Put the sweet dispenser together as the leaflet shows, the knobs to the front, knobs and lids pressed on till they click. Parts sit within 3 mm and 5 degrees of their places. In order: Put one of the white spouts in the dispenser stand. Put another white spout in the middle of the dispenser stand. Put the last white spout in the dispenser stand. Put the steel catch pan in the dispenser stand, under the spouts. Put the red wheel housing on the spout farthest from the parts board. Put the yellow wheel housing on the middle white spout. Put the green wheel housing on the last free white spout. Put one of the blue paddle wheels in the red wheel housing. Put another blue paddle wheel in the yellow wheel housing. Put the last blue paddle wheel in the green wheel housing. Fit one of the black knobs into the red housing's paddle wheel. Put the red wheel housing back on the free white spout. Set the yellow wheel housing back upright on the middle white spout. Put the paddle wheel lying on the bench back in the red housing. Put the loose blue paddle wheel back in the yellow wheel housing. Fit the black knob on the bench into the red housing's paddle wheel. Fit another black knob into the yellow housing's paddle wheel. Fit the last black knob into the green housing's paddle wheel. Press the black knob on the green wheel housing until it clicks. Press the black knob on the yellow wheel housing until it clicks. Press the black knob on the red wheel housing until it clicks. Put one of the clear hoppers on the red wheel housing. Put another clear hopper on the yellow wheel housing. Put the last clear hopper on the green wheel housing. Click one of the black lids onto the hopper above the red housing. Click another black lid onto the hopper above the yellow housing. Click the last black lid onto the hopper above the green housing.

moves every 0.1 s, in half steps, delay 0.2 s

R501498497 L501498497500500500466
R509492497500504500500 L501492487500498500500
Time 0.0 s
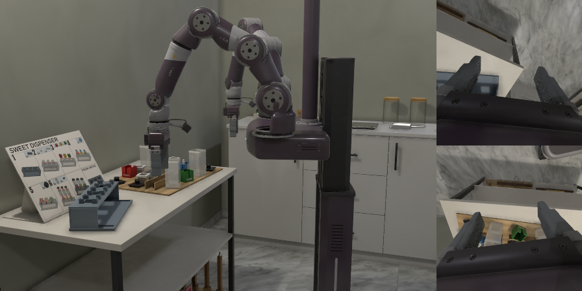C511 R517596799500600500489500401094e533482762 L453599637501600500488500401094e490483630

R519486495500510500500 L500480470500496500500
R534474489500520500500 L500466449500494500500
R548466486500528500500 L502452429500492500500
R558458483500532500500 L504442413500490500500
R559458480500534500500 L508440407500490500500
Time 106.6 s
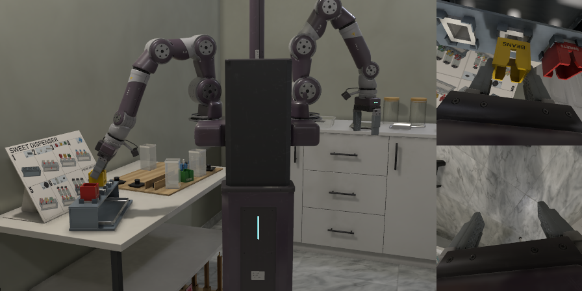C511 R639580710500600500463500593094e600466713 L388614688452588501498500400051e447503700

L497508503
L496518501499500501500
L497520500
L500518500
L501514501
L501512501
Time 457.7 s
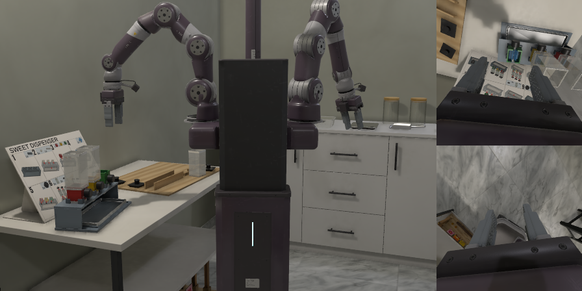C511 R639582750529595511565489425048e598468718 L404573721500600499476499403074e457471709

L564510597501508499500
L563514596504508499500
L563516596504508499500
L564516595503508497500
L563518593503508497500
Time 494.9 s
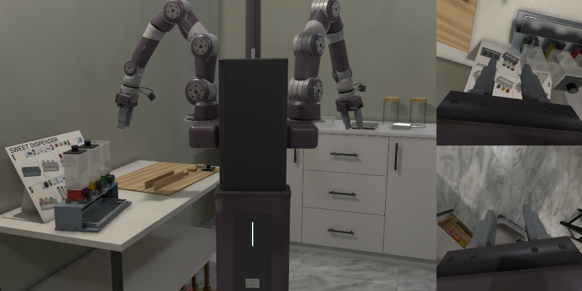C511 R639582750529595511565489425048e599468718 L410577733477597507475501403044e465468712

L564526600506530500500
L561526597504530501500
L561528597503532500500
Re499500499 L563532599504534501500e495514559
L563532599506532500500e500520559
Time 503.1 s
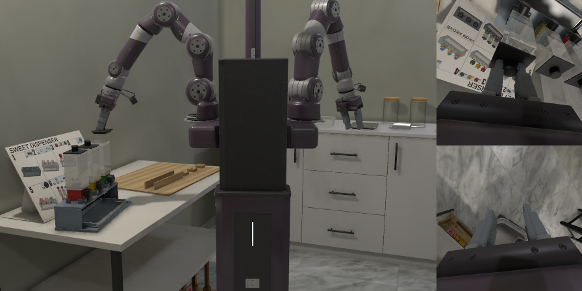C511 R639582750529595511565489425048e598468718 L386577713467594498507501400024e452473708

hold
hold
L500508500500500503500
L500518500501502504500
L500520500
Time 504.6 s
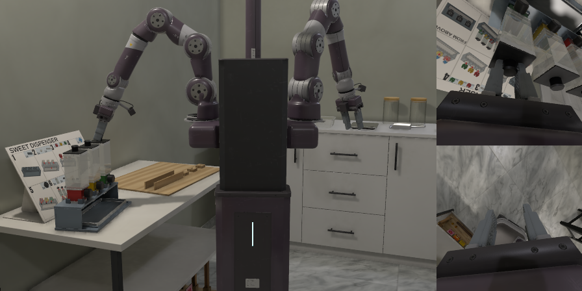C511 R639582750529595511565489425048e598468718 L385585712464593498507501400024e448476708

L500530500
L500530500
hold
hold
L501526499
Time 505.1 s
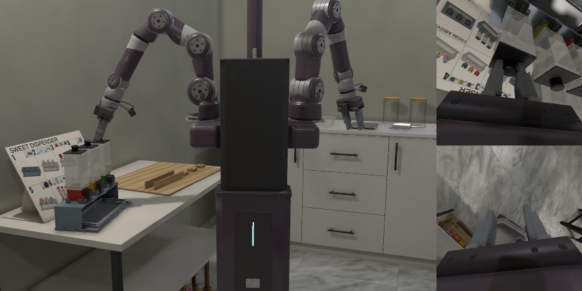C511 R640582750528595511565490425048e598468718 L385585712462593498507501400024e448477708

L501514499
L503500500
L503494500
L501490499
L503490500
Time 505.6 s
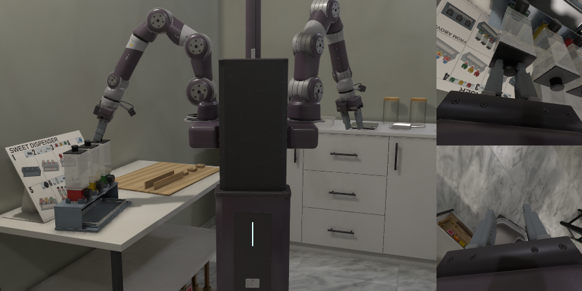C511 R639582750529595511565489425048e598468718 L385585712464593498507501400024e449476708

L503492500
hold
hold
L500504500
L500510500
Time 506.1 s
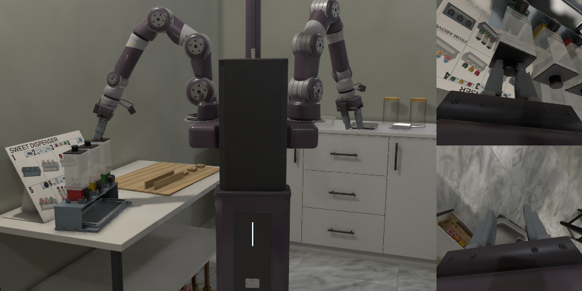C511 R639582750529595511565489425048e598468718 L385584712464593498507501400024e449475708

hold
L503500500500500500517
L503500500
hold
hold
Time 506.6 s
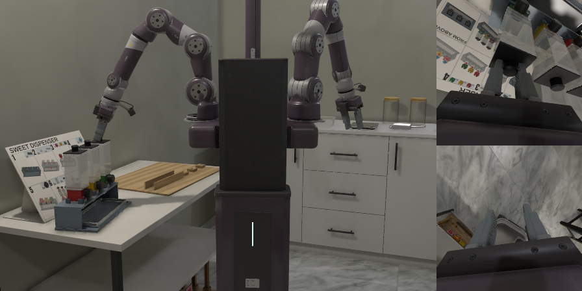C511 R639582750529595511565489425048e598468718 L385585712464593498507501400041e449476708

L500498500
L500482500
L504464499
L514452497
L530448496
L547450493
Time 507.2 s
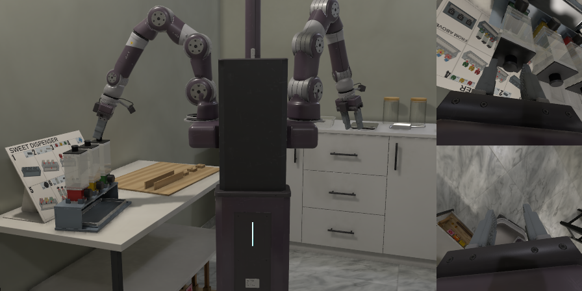C511 R639582750529595511565489425048e598468718 L386580711464593498507501400041e453473707

L559454488
L557462488e559470491
Re501498501 L545472491e542474494
L524486496
L507496499
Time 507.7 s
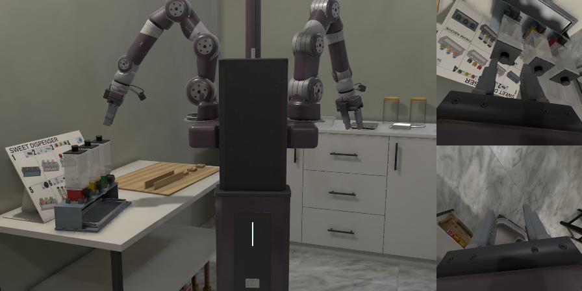C511 R640582750529595511565489425048e598468718 L398569709463593498507501400041e468465705

hold
L500500500
L501502499500500500460
L511512491
L521528484500498500500
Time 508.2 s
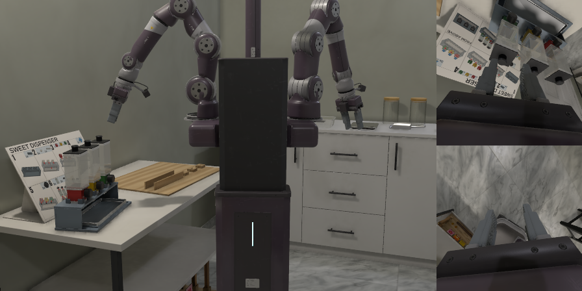C511 R639582750529595511565489425048e598468718 L400568709464593498507501400041e469464705

L524552473506490500500
L522572466510480501500
L518578465513472501500
L515572467516468501500
L513564470517468500500
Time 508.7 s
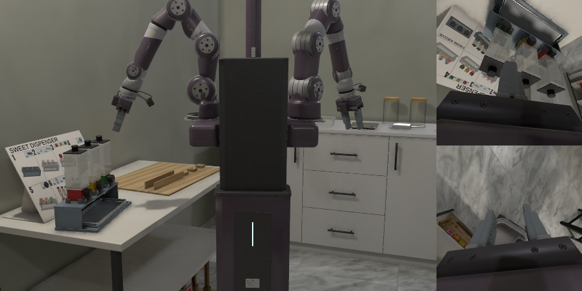C511 R639582750529595511565489425048e598468718 L405580703464593499517506402000e461468703

L510560473518466501500
L508556475516466501500
L510554476516466501500
L507552479516466501500
L507552479518466501500
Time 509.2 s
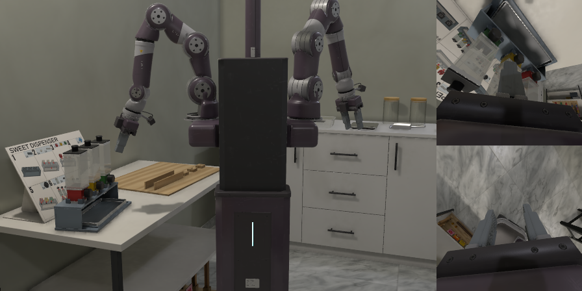C511 R639582750529595511565489425048e599468718 L408597696463593502545520413000e444477696

L504552479518468501500
L504554479516468501500
L504554479516466501500
L506554480516466501500
L504554482516468501500
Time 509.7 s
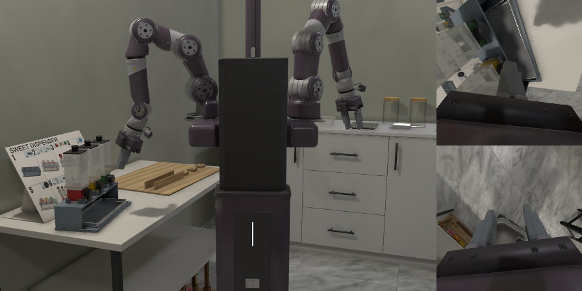C511 R639582750529595511565489425048e599468718 L410612691462592506568532434000e433490687

L503558480516466501500
L501562479517466500500
L501568479517468500500
Re499500499 L497572480516470501500e472582458
L496576482513470501500e473586465
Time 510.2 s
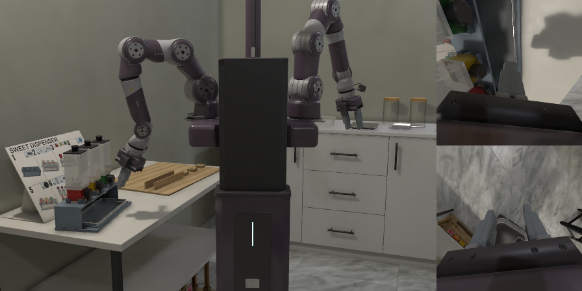C511 R639582750529595511565489425048e599468718 L410627685460591508584540464000e426508676

L493568487510480501500
L491548494504490501500
L494526497
hold
hold
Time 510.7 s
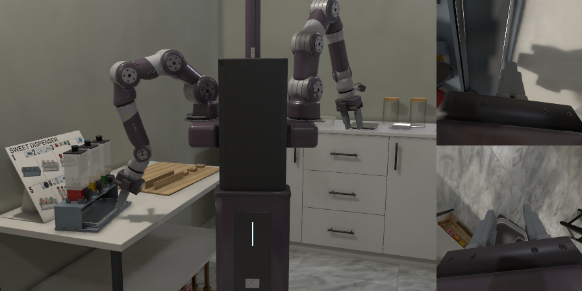C511 R639582749529595511565489425048e598468718 L408644682457590509589543483000e421524671

hold
L500504503
L496512504500498500500
L493514504
L493512504
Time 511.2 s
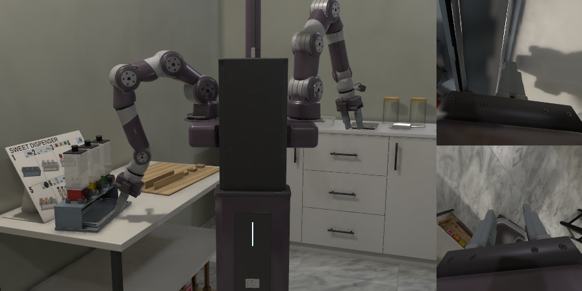C511 R639582750529595511565489425048e598468718 L408646682457590508589543484000e421526671

L493508501
L494504503
L494500503
L496498504
L496498504
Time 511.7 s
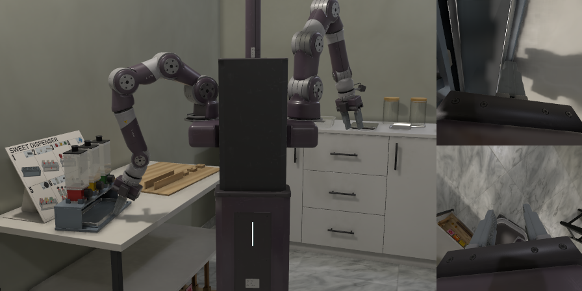C511 R639582750529595511565489425048e598468718 L406648683457590508589543484000e420528673

L496498504
hold
hold
L506494500
L516484499
L527464496499502501500
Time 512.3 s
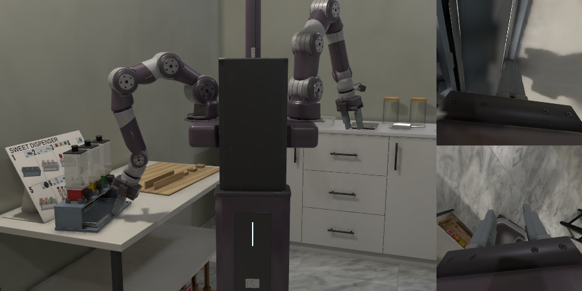C511 R639582750529595511565489425048e598468718 L405648683457590508589543484000e419527673

L533442496497508500525
L534426503492516500500
L531420511487526499538
L527422518484530499500
L523428520484532499510
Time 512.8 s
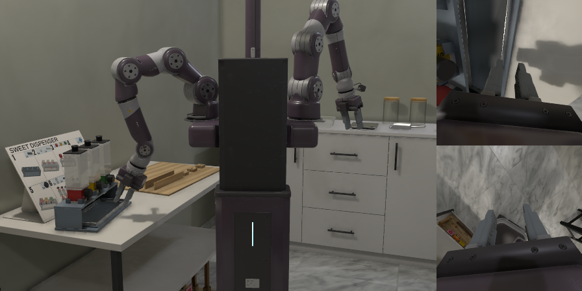C511 R639582749529595511565489425048e598468718 L412635683458590507587543475039e425512672

L517434520484534499500
L511438520483534500500
L509440520482534499500
L507448518484532499500
L504466513490520499500
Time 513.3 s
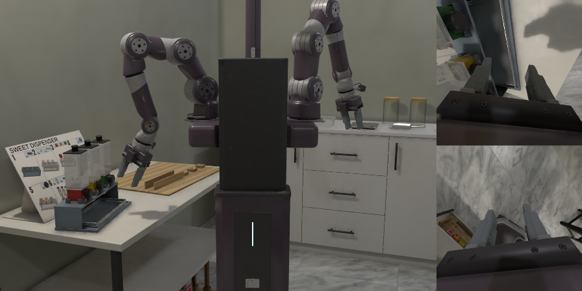C511 R639582750529595511565489425048e598468718 L417617688460591506575537445060e432493681

hold
hold
hold
hold
hold
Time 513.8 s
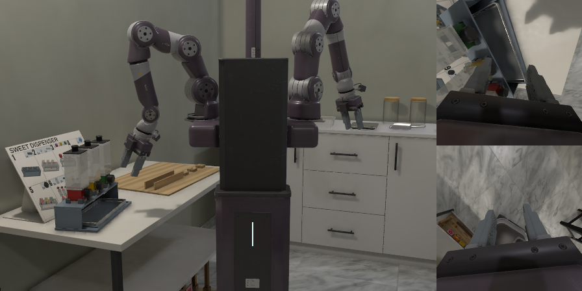C511 R639582750529595511565489425048e598468718 L417611690461592505568532434060e435489685

hold
hold
hold
hold
hold
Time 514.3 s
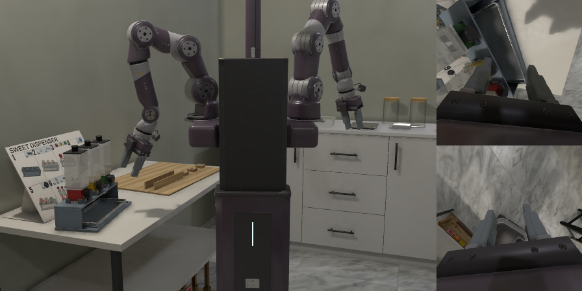C511 R639582750529595511565489425048e598468718 L417611690461592505568532434060e435489684

hold
hold
hold
hold
hold
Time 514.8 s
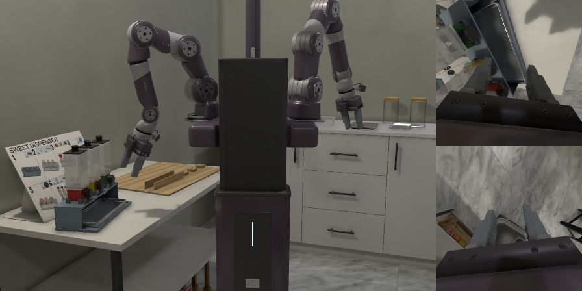C511 R639582750529595511565489425048e598468718 L417611690461592505568532434060e435489684

done
